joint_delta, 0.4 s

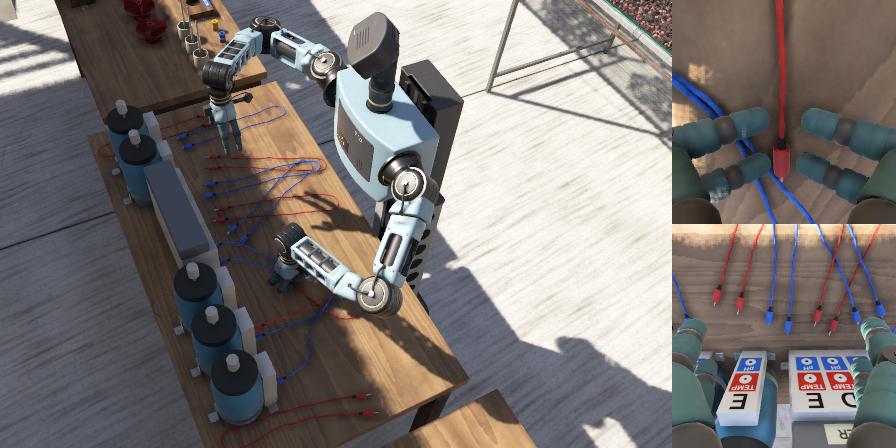R joints 65 74 -53 125 -88 105 139, 382 -290 243, 0 0 -100, 0 100 0, 112, tips 19 -66 131, 19 66 131, -19 66 131, -19 -66 131. L joints 52 43 -84 115 -124 84 92, 358 123 7, 0 0 -100, 94 34 0, 19, tips 19 18 108, 19 -17 108, -19 -17 108, -19 17 108. Torso joints 724. Base. Camera 749 1036 1626, -30 -52 -80, -90 44 5

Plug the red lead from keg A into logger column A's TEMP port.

Rt500500500i500500500m500500500r500500500 L487497490482483479487502t500500501i500498501m500499501r500502501 B500500500
